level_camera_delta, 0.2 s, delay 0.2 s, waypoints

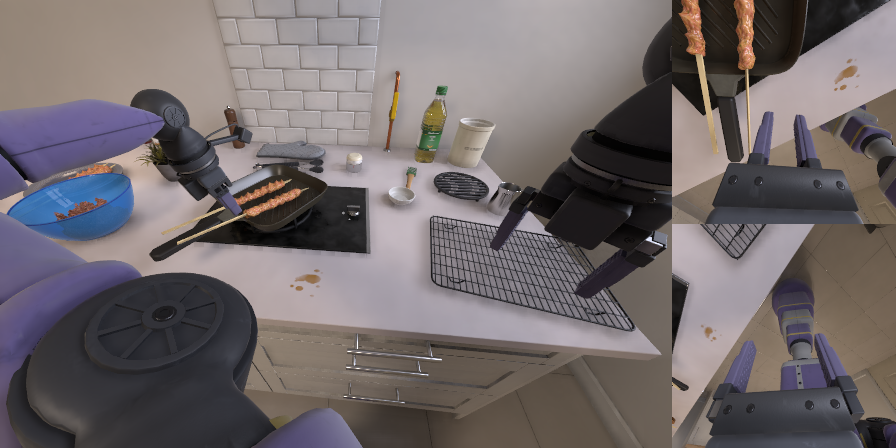R 214 181 152, 0 100 0, 64 0 -77, 68. L -209 262 360, 17 97 17, 74 -1 -67, 24. Camera 421, 0 65 76, 100 0 0

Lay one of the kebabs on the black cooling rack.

R500500500500500500500 L452533526506495495500
